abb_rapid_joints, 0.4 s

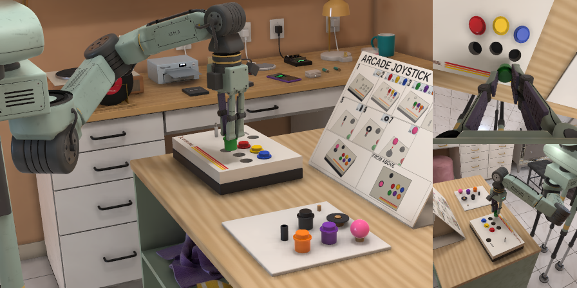R joints -54 107 66 111 -116 -105 102, 630 -41 133, 0 -1 -100, 23 -97 1, 23. Torso joints 585. Base. Camera -41 -1439 602, 39 87 -31, 90 -43 -5
MoveAbsJ [-54.0,106.7,65.8,111.3,-115.5,-104.7,102.5], vmax, fine, tool0;
g_MoveTo 22.6;
Set_torso [584.8];
Set_base [0.0,0.0,0.0];

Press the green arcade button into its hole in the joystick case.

MoveAbsJ [-62.0,107.7,69.2,108.0,-114.1,-103.1,119.7], vmax, fine, tool0;
g_MoveTo 0.4;
Set_torso [583.4];
